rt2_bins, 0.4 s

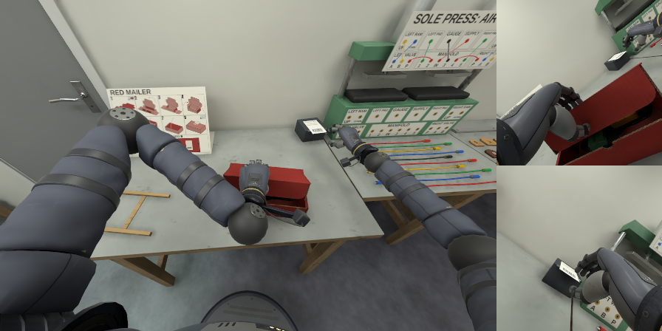R 766 -295 99, 70 28 -65, 61 24 76, 29, tips 15 25 125, 21 69 125, 4 69 125, -13 69 122, -28 71 109. L 454 1 141, 52 -1 -86, -86 2 -52, 43, tips 15 -18 124, 21 -76 125, 4 -76 125, -12 -77 121, -27 -78 110. Base. Head 6 46. Camera 130 7 545, 69 7 -72, 10 -99 0

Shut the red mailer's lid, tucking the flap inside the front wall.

0 144 132 119 131 121 117 180 128 128 128 128 128 128 128 128 128 128 128 128 128 128 128 118 127 105 126 91 128 136 128 131 128 128 127 128 128 126 128 128 127 128 128 127 128 128 128 128 128 128
